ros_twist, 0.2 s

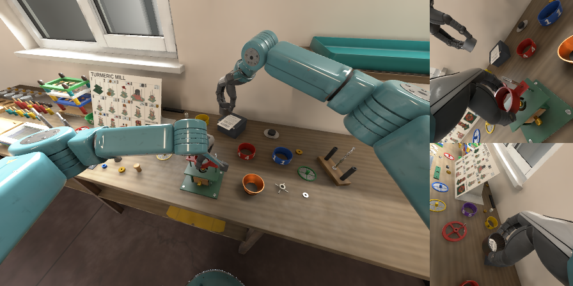R 653 -42 242, 0 1 -100, 87 49 1, 43, tips 15 17 124, 24 76 125, 6 74 125. L 486 44 127, 5 20 -98, -96 28 1, 54, tips 14 -10 124, 24 -78 126, 6 -78 125. Base. Head 0 45. Camera 166 0 524, 71 0 -71, 0 -100 0

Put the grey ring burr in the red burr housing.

right_twist: {linear: {x: 0.000, y: 0.000, z: 0.000}, angular: {x: 0.00, y: 0.00, z: 0.00}}
right_gripper: {position: 0.029}
right_thumb: {thumb_x: 0.000, thumb_y: 0.000, thumb_z: 0.000}
right_index: {index_x: 0.000, index_y: 0.000, index_z: 0.000}
right_middle: {middle_x: 0.000, middle_y: 0.000, middle_z: 0.000}
left_twist: {linear: {x: 0.002, y: -0.001, z: -0.108}, angular: {x: 0.00, y: 0.00, z: 0.00}}
left_gripper: {position: 0.039}
left_thumb: {thumb_x: 0.000, thumb_y: 0.000, thumb_z: 0.000}
left_index: {index_x: 0.000, index_y: 0.000, index_z: 0.000}
left_middle: {middle_x: 0.000, middle_y: 0.000, middle_z: 0.000}
cmd_vel: {linear: {x: 0.000, y: 0.000}, angular: {z: 0.00}}
head: {pan: 0.00, tilt: 0.00}
